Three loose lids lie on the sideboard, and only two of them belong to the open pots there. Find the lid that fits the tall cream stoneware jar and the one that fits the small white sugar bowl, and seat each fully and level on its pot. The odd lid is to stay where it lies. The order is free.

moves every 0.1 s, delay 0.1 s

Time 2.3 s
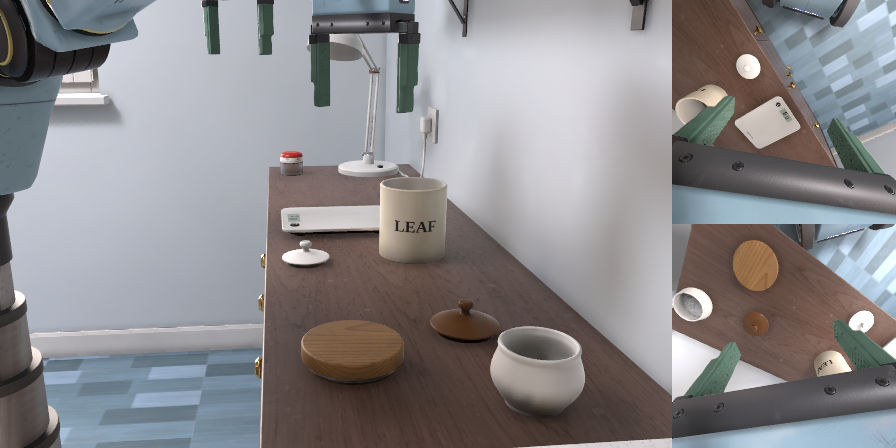C515 R506517439500600500423501564110e489467366 L460503515500600500422500563110e390461539

hold
R499506496
R497516490
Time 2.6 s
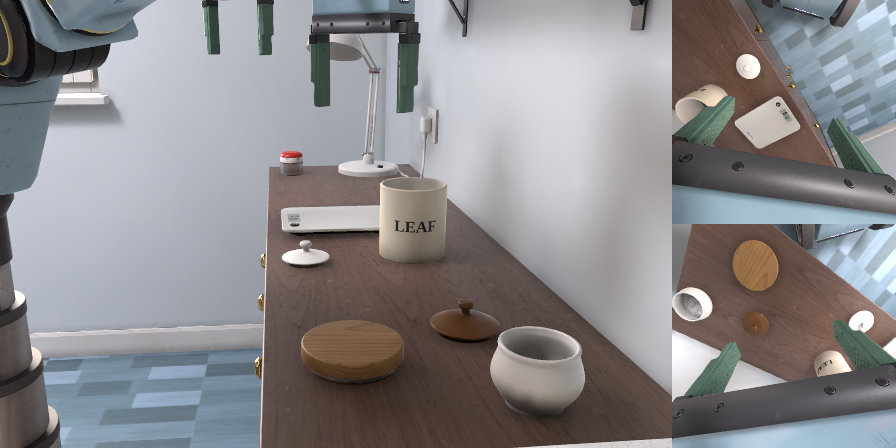C515 R506518438500600500423501564110e489468366 L460503515500600500422500563110e390461539

R495525484e493514485
R494530481e483495483
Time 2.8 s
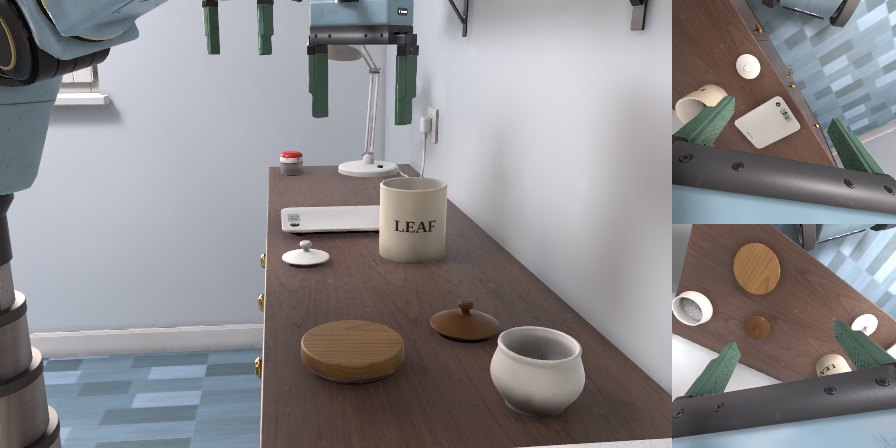C515 R505523435500600500423500564110e488472362 L460503515500600500422500563110e390461539

R493533478e479485484
R492537476
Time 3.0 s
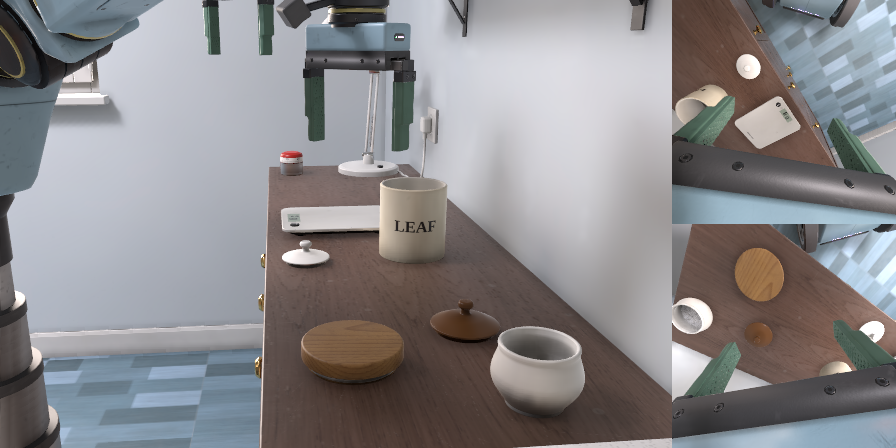C515 R504530430501600500423501564110e484469359 L460503515500600500422500563110e390461539

R492541474
R492542473500499501500
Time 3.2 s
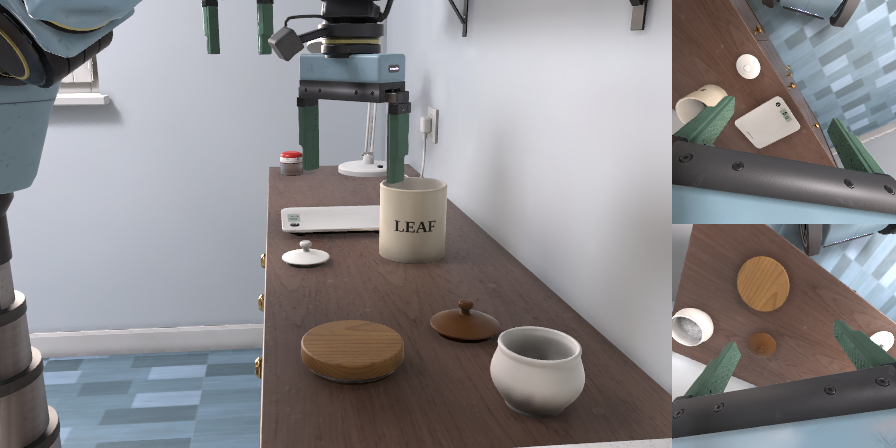C515 R502539425501600500423501564110e480466356 L460503515500600500422500563110e390461539

R491542473
R492542474500500500500
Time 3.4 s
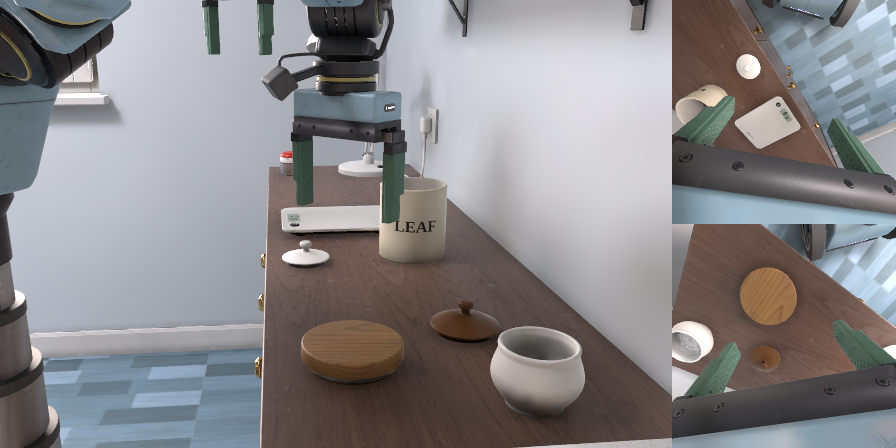C515 R501548419500600500423500564110e477464355 L460503515500600500422500563110e390461539

R492543474
R493543475
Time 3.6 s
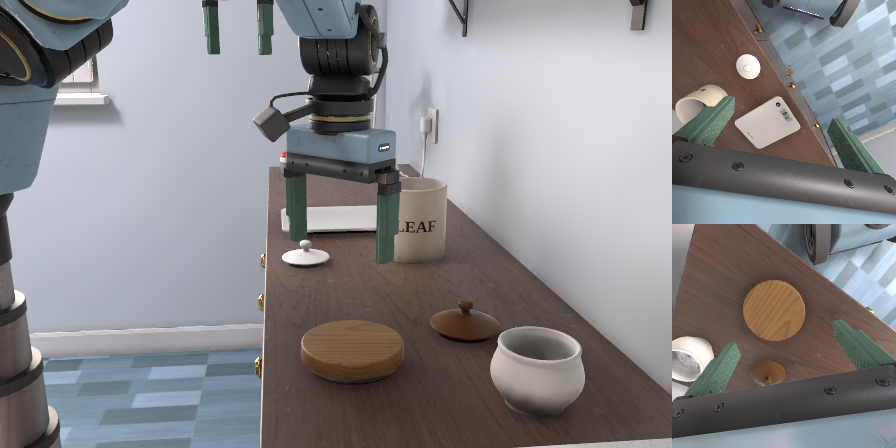C515 R499557414500600500423500564110e476463355 L460503515500600500422500563110e390461539

R493540478
R495532485
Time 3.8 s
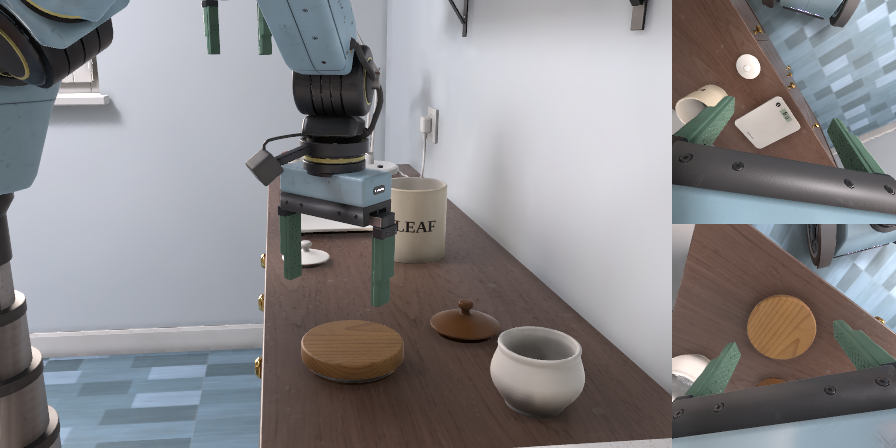C515 R498566409500600500423500564110e478464355 L460503515500600500422500563110e390461539

R497522491
R499511496
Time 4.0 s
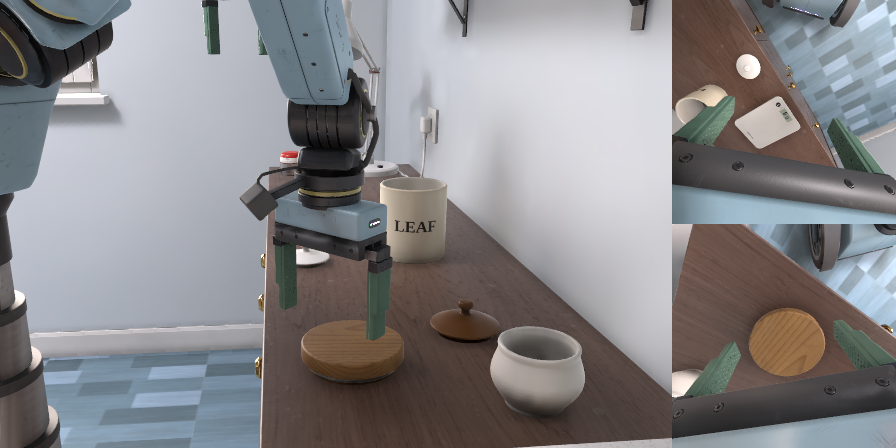C515 R497572406500600500423500564110e479466355 L460503515500600500422500563110e390461539

R499503499
hold
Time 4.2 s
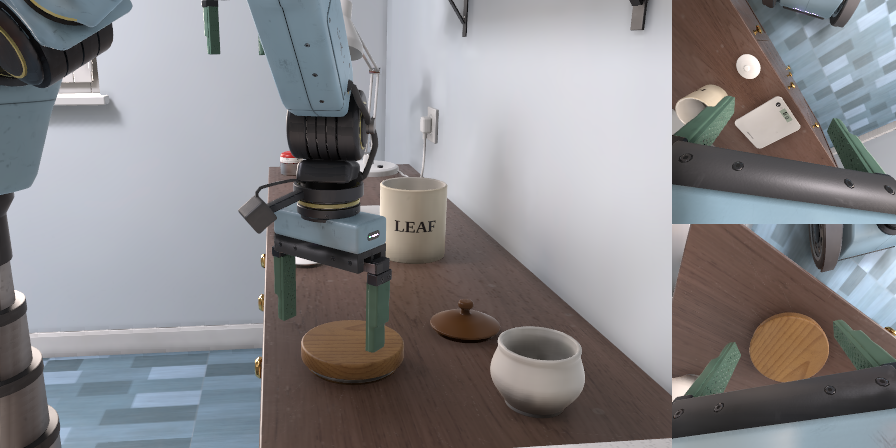C515 R497572406500600500423500564110e479466356 L460503515500600500422500563110e390461539

hold
R501511500
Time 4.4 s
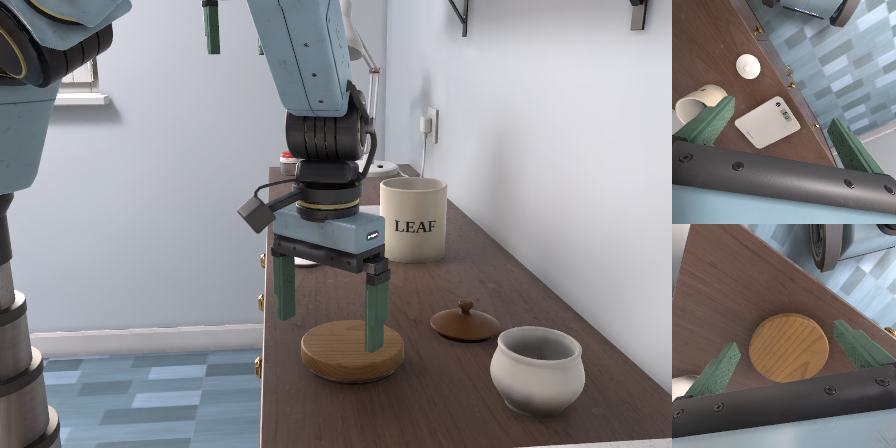C515 R497572406500600500423500564110e479466356 L460503515500600500422500563110e390461539

R502521500
R502523501
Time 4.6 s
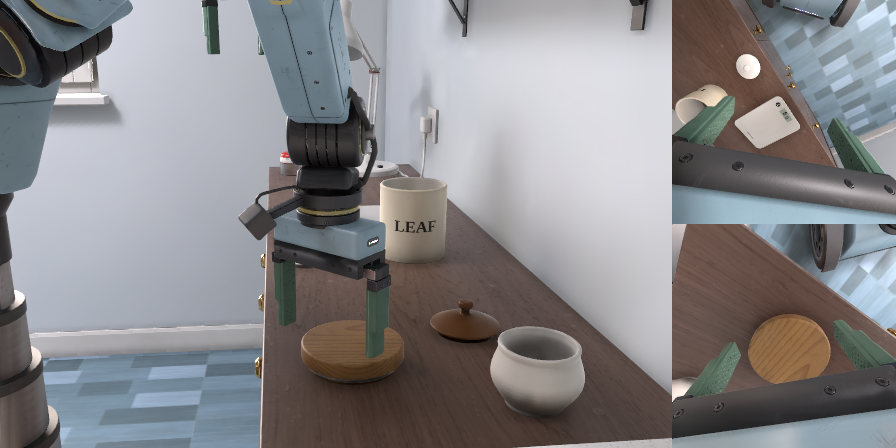C515 R497577406500600500423500564110e482469356 L460503515500600500422500563110e390461539

R503518503
R503512504
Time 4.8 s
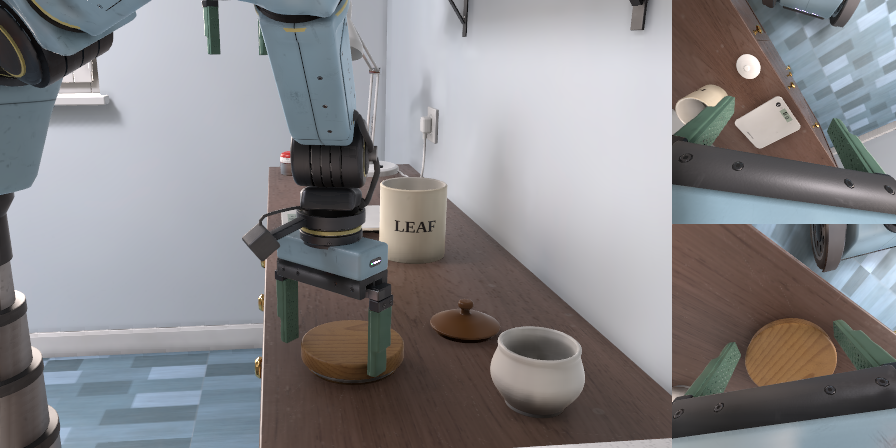C515 R498581407500600500423500564110e484473357 L460503515500600500422500563110e390461539

R504507505
R503503504
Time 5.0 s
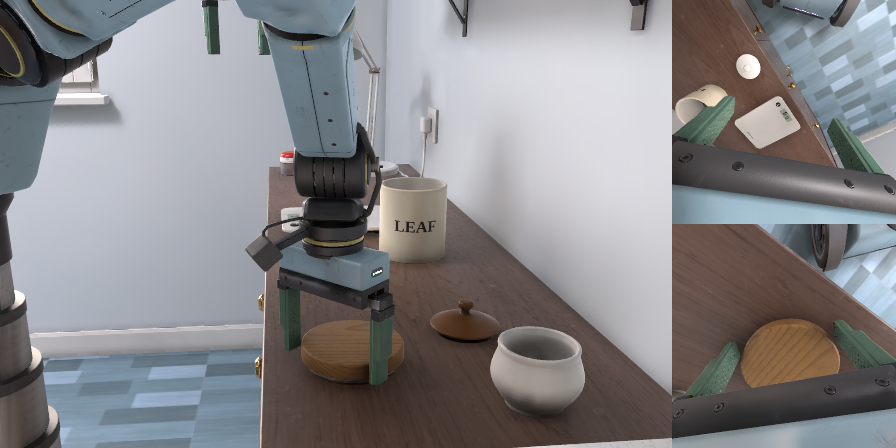C515 R499583408500600500423500564110e485475357 L460503515500600500422500563110e390461539

hold
R501500500
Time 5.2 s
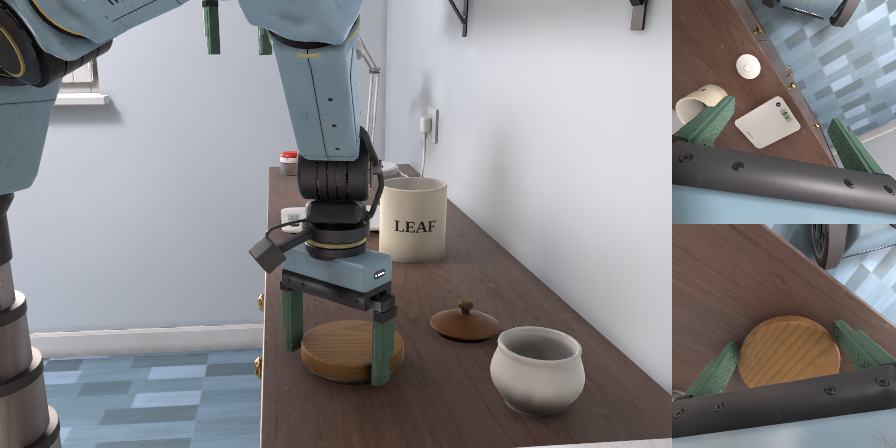C515 R499583408500600500423500564110e485475358 L460503515500600500422500563110e390461539

R501500500500500500480
hold
hold
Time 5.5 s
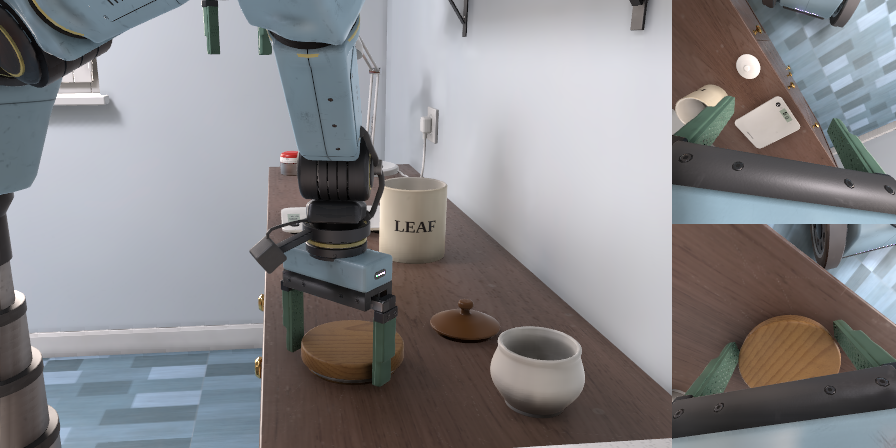C515 R499583408500600500423500564107e486475358 L460503515500600500422500563110e390461539

hold
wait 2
R501489505
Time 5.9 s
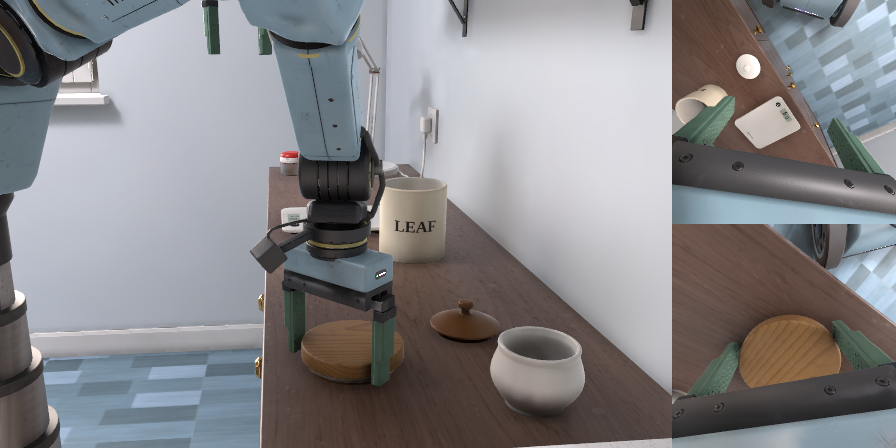C515 R499583408500600500423500564107e486475358 L460503515500600500422500563110e390461539

R504477512
R508470523
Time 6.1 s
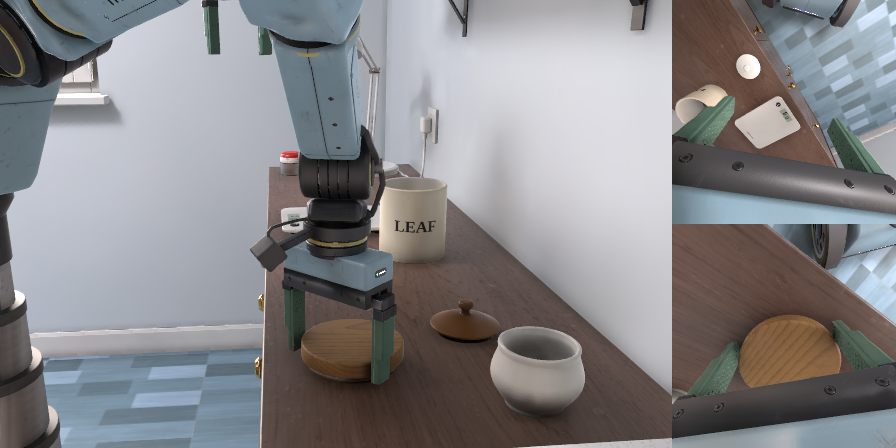C515 R500580410500600500423500564107e485474357 L460503515500600500422500563110e390461539

R510469534501500500500
R512471542
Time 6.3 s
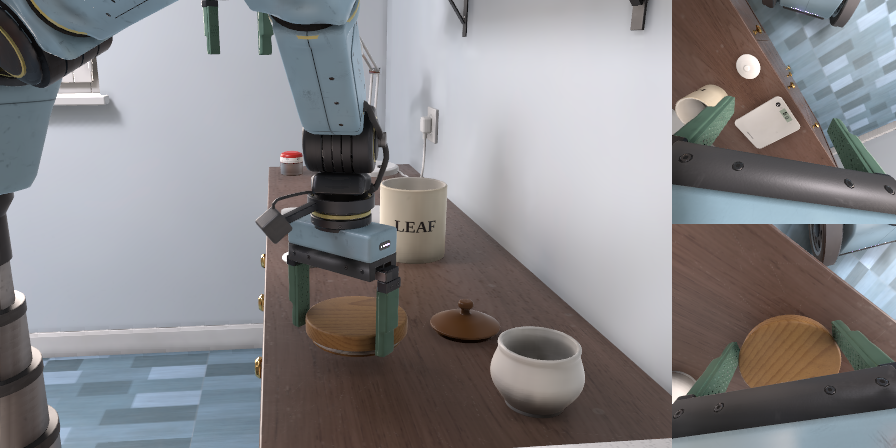C515 R502573415500600500423500564107e486475358 L460503515500600500422500563110e390461539

R514474544501500499500
R514477545
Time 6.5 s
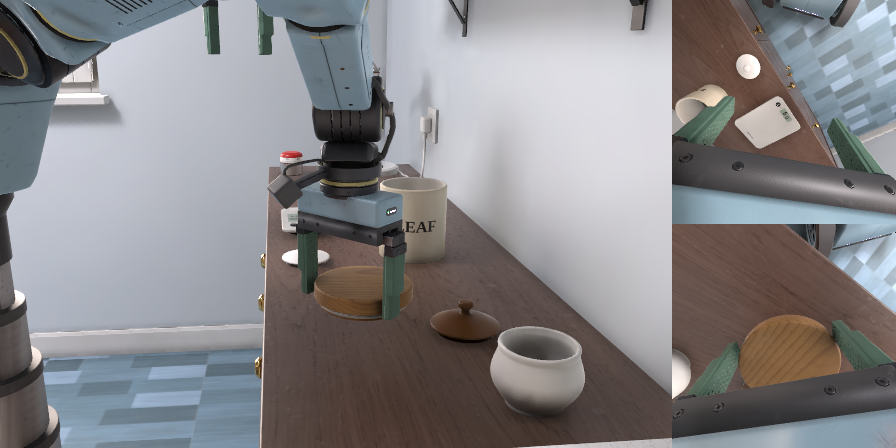C515 R504567425500600501423500564107e489482360 L460503515500600500422500563110e390461539

R514478546501500499500
R514480547501500499500
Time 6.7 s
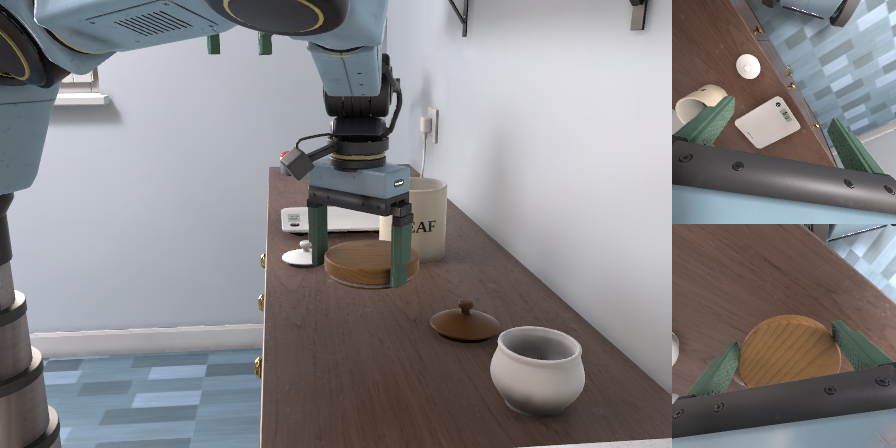C515 R507562434501600501423500564107e494492364 L460503515500600500422500563110e390461539

R514481547501500499500
R514482548501500499500e520545544
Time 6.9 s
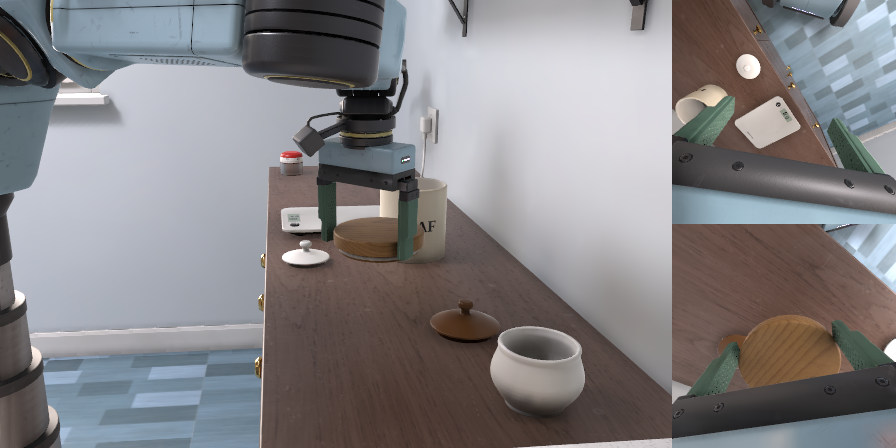C515 R510558445501600502423500564107e499503372 L460503515500600500422500563110e390461539

R514483548501500498500e518535550
R514484549e515528553
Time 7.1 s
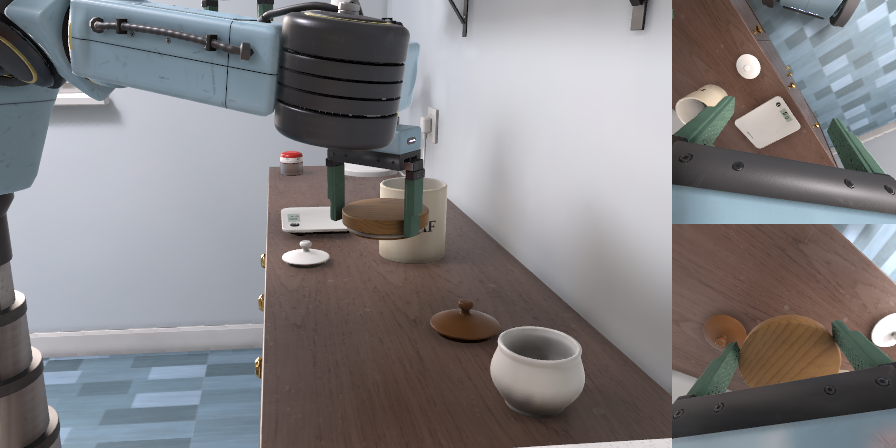C515 R513554455502600503423499564107e502511383 L460503515500600500422500563110e390461539

R514485549501499499500e512519554
R514486549501499499500e511504552
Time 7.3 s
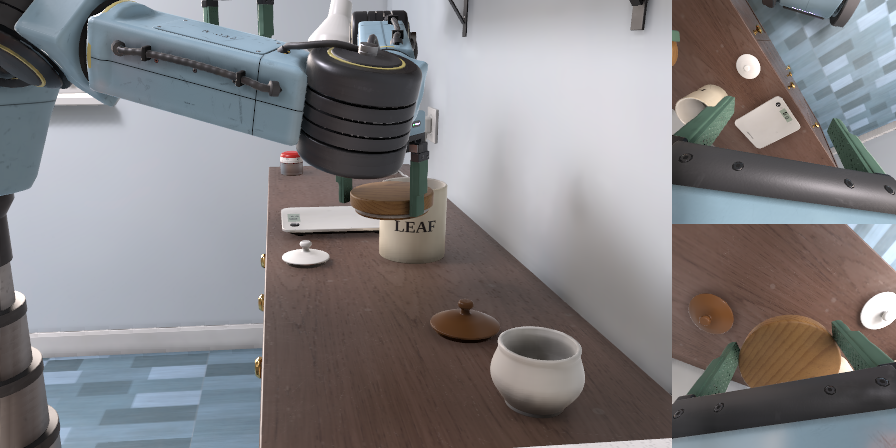C515 R515551465502600503423500564107e505516395 L460503515500600500422500563110e390461539

R514488549501500498500e510491549
R515489550e507488548
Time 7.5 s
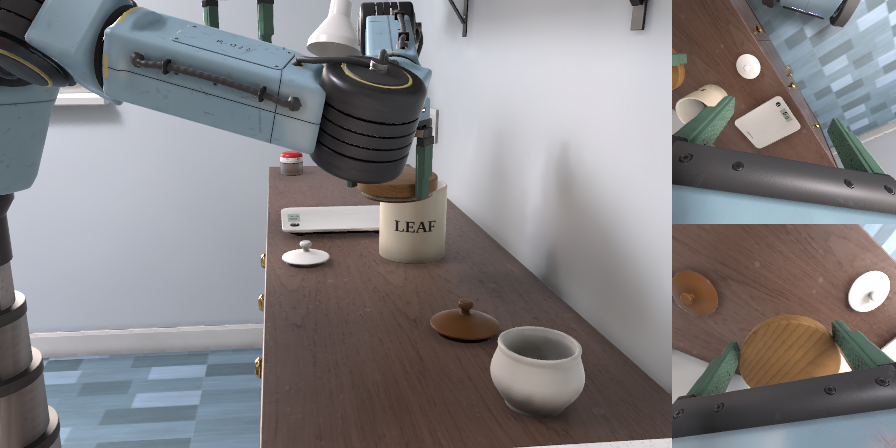C515 R518548476502600504423500564107e507514406 L460503515500600500422500563110e390461539

R515491550502500498500
R515496550503500498500
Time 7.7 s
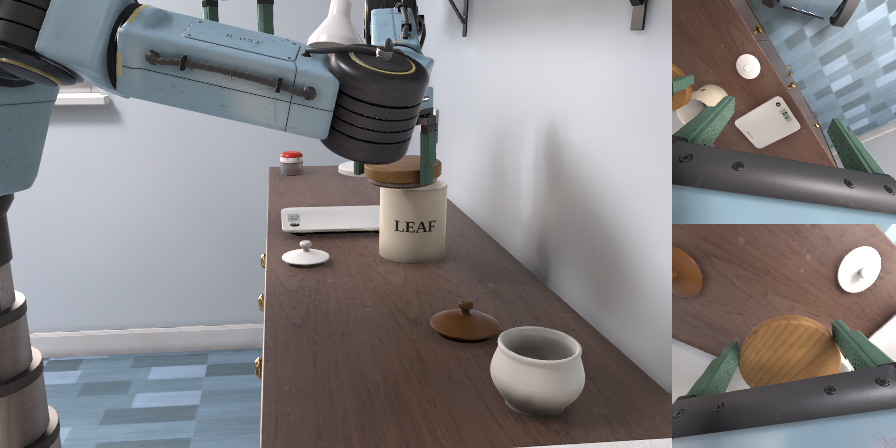C515 R521545487503600504423500564107e507512417 L460503515500600500422500563110e390461539

R513501547
R510508535502500498500
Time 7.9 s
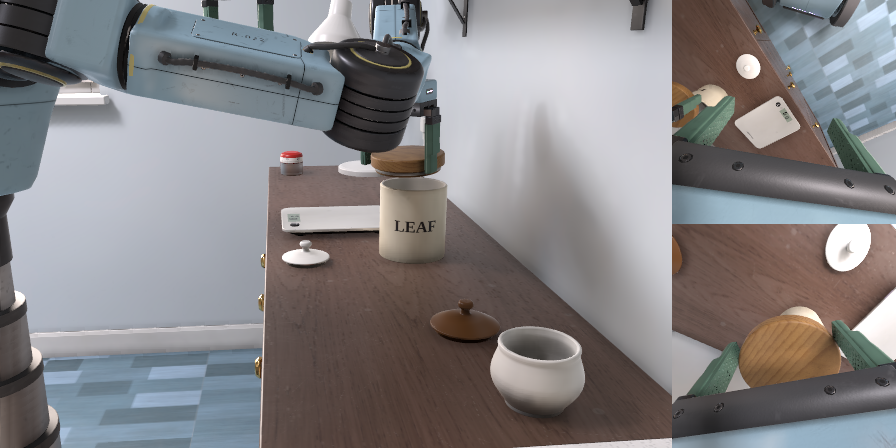C515 R524545498504600506423500564107e506512427 L460503515500600500422500563110e390461539

R506512521502500498500
R503510508
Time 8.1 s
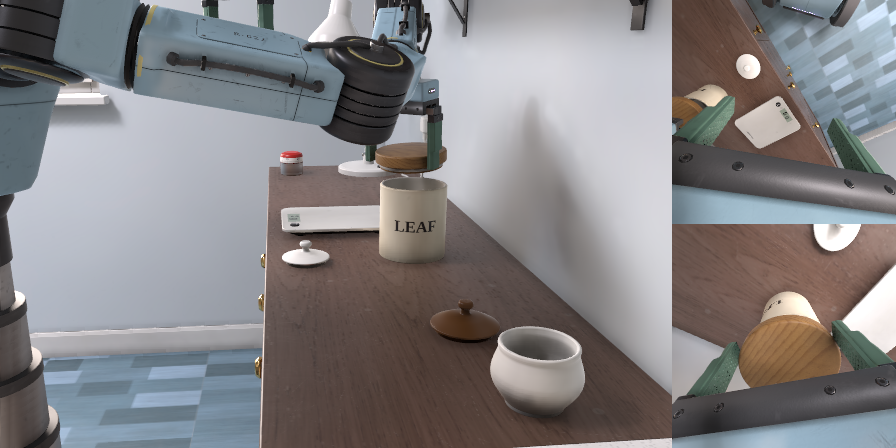C515 R526547504505600507423500564107e505512432 L460503516500600500422500563110e390461539

R501505502
hold
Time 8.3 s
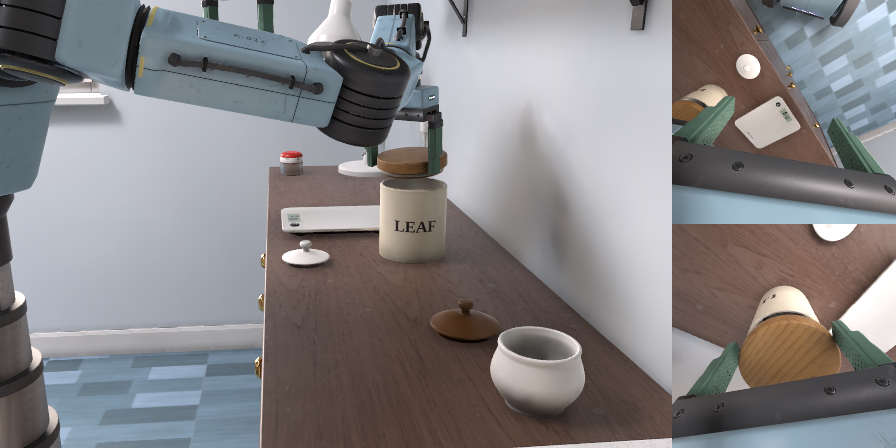C515 R526548506506600507423500564107e505513432 L460503515500600500422500563110e390461539

hold
R502506498501500500500
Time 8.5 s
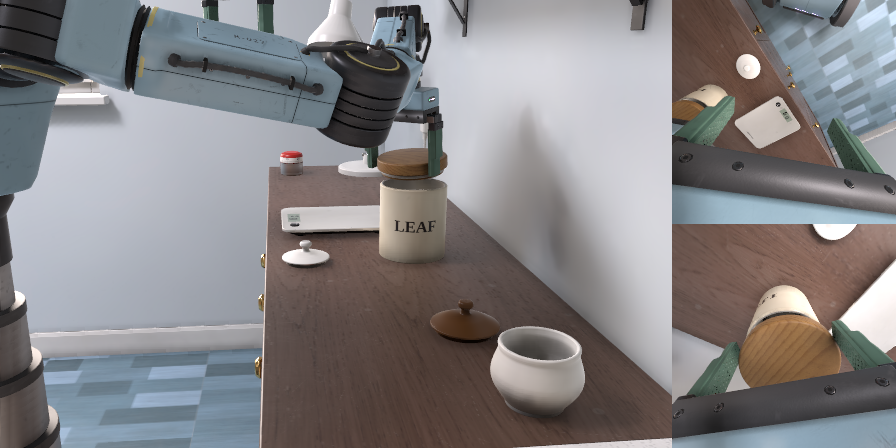C515 R526548506506600507423500564107e505513432 L460503515500600500422500563110e390461539

R503511497
R502511498
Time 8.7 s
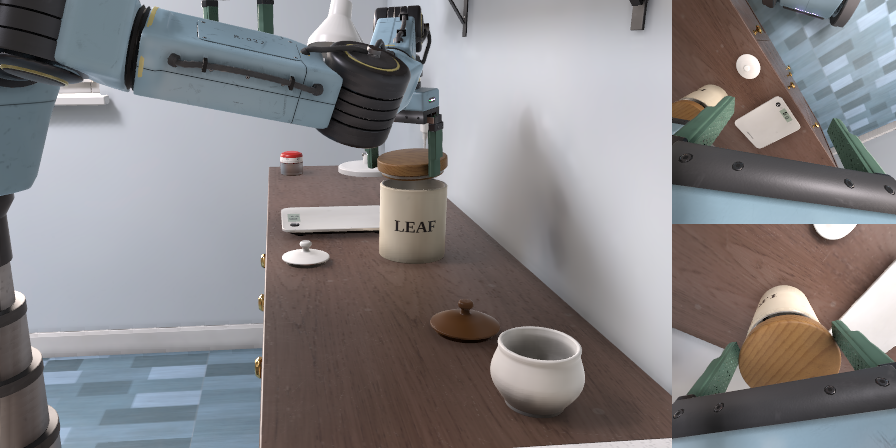C515 R527550505506600508423499564107e505514431 L460503515500600500422500563110e390461539

R500507500
R499504499
